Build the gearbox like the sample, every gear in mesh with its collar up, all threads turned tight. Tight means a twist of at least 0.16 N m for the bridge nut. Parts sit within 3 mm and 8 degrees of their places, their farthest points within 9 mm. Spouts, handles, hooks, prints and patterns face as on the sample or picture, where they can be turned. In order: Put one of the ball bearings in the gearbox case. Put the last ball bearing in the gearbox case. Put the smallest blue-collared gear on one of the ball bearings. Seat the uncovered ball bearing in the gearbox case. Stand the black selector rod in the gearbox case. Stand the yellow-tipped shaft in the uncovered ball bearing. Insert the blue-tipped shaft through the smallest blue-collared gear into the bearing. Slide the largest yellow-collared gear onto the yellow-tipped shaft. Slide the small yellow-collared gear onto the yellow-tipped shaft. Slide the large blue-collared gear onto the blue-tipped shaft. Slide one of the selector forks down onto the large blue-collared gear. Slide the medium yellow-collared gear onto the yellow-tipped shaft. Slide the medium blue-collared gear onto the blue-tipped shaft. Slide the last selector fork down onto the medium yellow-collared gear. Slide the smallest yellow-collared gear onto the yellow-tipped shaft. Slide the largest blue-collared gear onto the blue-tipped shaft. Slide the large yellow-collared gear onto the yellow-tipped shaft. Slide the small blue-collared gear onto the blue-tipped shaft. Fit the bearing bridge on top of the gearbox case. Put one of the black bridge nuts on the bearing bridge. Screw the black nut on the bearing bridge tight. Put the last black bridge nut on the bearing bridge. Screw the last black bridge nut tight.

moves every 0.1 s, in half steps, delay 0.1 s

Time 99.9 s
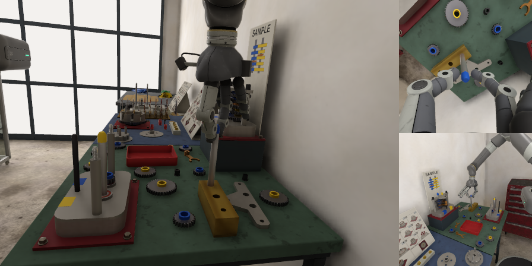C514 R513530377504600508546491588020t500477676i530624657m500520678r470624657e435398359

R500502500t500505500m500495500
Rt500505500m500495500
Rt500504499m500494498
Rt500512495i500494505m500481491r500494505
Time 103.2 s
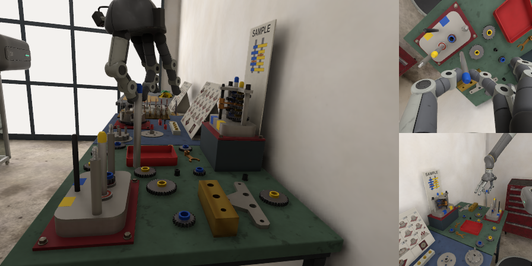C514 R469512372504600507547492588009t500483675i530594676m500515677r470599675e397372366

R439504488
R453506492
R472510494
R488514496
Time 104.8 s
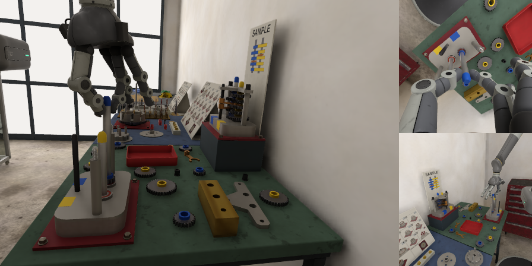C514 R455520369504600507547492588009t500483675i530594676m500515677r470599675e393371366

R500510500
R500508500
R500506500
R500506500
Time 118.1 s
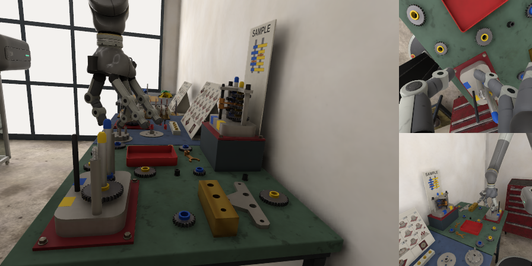C514 R446534402502600499591498458037t500467675i530620662m500527677r470622660e407374391

R462520576500544500500
R458520573500544500500t500498501
R455520571500546500500i500504496
R453520570502548498500
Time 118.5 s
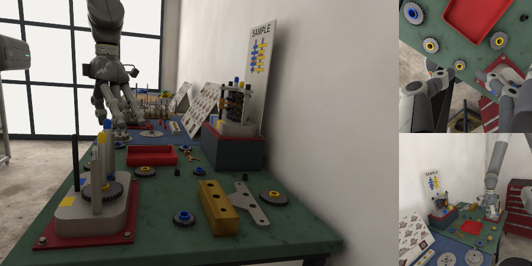C514 R437539419501600497571497430041t500466676i530622659m500531678r470624658e407376406

R448524574502548498500i500503497
R446530578500550500500i500504496
R453544567500544500500
R468560548500532500500
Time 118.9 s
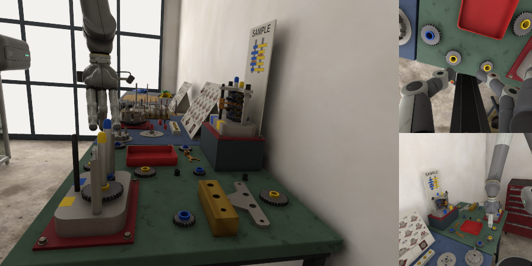C514 R426545435501600497540497408042t500466676i530621660m500531678r470623658e403379423

R481562526502518500500
R493548511502506500500
R498528502
hold
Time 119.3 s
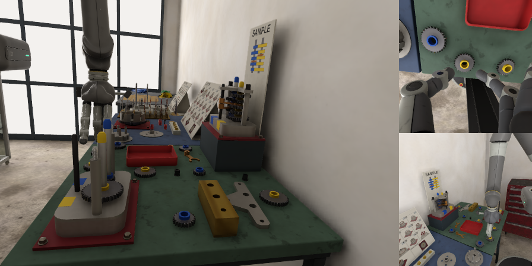C514 R422557440501600496529496404042t500466676i530621660m500531678r470623658e409389436

R500502498
hold
R500500500
R500504500
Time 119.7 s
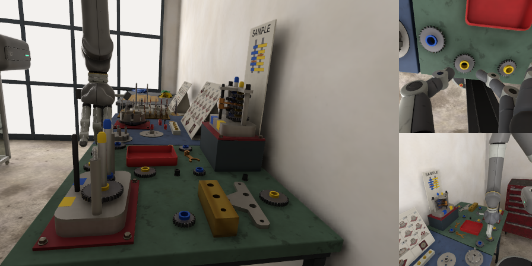C514 R422558440501600497529497404042t500466676i530621660m500531678r470623658e411391436

R500512500
R502524500
R502532502
R500530502
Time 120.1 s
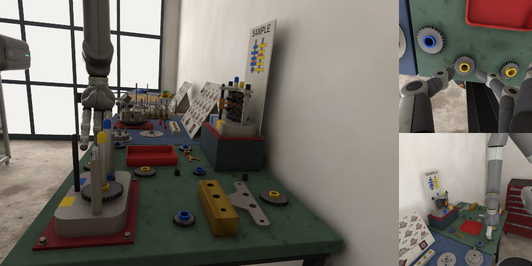C514 R422562440501600497529497404042t500466676i530621660m500531678r470623658e413393438

R500520500
R500514498
R500510498
R500506500t500505500i500503497m500492500
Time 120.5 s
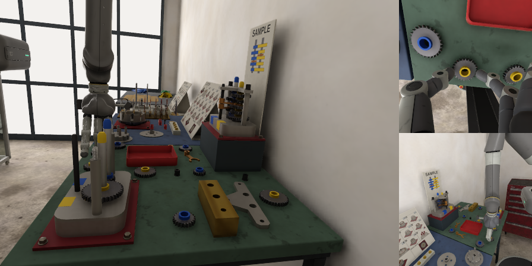C514 R422566440501600497529497404042t500466676i530621660m500531678r470623658e417398440

R500504502m500490500
R500504500t500505500m500495500
Rt500506500m500500499
Rm500501499
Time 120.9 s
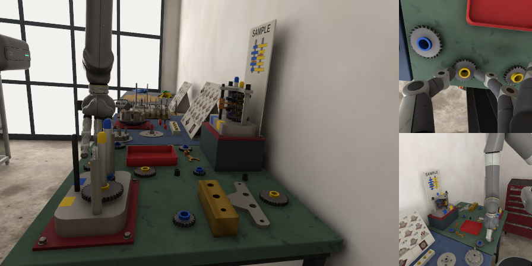C514 R422567440501600497529497404036t500468676i530621661m500528679r470623658e418399440

Rt500506500
Rt500503499m500495499
Rt500507497i500501499m500486496r500499501
R500504500t500512495i500498502m500477493r500495504
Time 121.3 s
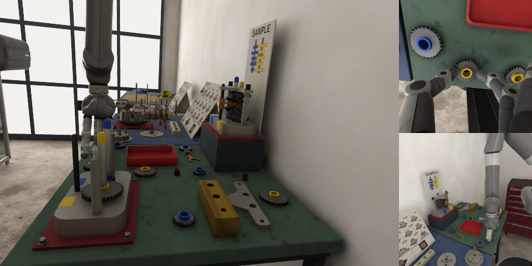C514 R422567440501600497529497404037t500472676i530620661m500532678r470623658e418399440

Rt500514495i500494505m500475492r500491507
Ri500493506r500491507
R500496500i500492506r500492506
R500482500i500494504r500492505
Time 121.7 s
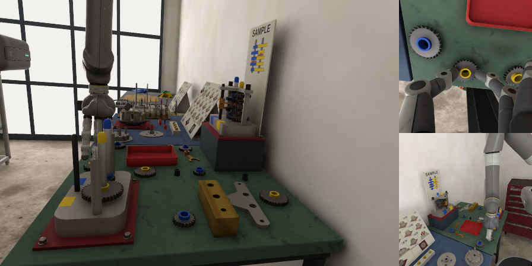C514 R422567440501600497529497404032t500474675i530614666m500530678r470615665e418399440

R498454500i500495503r500492505
R498422500i500496502r500492505
R505404491500496500500i500495503r500492505e429420444
R515404478500486500500i500494504r500493504e437424425
